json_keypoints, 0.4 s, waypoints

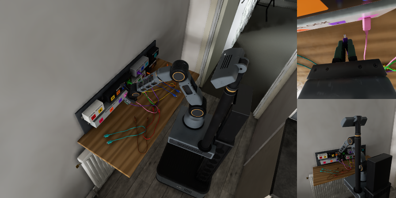R 549 71 986, 43 -6 -90, -14 -99 0, 11. Base. Camera 35 859 2099, 26 -59 -76, -92 -40 0
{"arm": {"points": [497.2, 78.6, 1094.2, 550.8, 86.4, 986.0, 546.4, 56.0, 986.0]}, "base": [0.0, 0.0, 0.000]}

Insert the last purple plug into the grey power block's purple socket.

{"arm": {"points": [502.7, 78.2, 1094.1, 556.0, 80.2, 986.2, 553.1, 60.4, 986.2]}, "base": [0.1, 0.0, 0.000]}
